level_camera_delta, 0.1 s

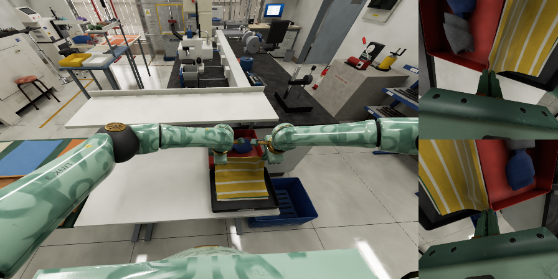R 260 541 376, 1 96 27, -5 -27 96, 3. L 40 540 370, -1 96 27, 5 27 -96, 3. Base. Head -3 48. Camera 686, 0 74 67, 100 0 0

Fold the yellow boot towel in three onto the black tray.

R500501494497500500503 L500501493497500500503 B500500500 E499500
